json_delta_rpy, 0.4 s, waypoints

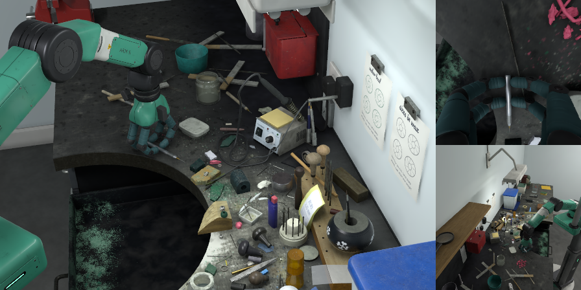R 14 636 -3, 0 1 -100, 11 99 1, 7, tips 18 -11 130, 18 11 129, -18 12 130, -18 -12 130. Camera 911 -319 933, -48 65 -58, 82 57 -4

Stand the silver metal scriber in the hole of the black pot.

{"arm": {"position": {"x": -0.2, "y": -0.8, "z": -3.3}, "rotation": {"roll": -0.3, "pitch": -0.1, "yaw": -0.7}, "grip": 0.02, "thumb": {"thumb_x": 0.0, "thumb_y": 1.8, "thumb_z": -1.2}, "index": {"index_x": 0.0, "index_y": -3.7, "index_z": -1.0}, "middle": {"middle_x": 0.0, "middle_y": -4.2, "middle_z": -2.0}, "ring": {"ring_x": 0.0, "ring_y": 4.6, "ring_z": -2.0}}}
